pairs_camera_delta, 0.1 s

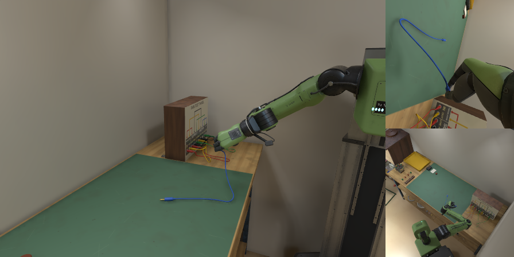R 106 81 933, -33 38 86, -86 25 -44, 0, tips 11 36 124, 16 58 125, 7 44 65, -10 42 58. Base. Camera 478, 1 -96 -28

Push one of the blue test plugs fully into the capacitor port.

position x=+3 y=+10 z=-13 rotation rx=+0.0 ry=-3.6 rz=-3.0 thumb thumb_x=+2 thumb_y=+7 thumb_z=-2 index index_x=+0 index_y=-6 index_z=-2 middle middle_x=+0 middle_y=+0 middle_z=+0 ring ring_x=+0 ring_y=+0 ring_z=+0 | base forward=+0 left=+0 turn_left=+0.0
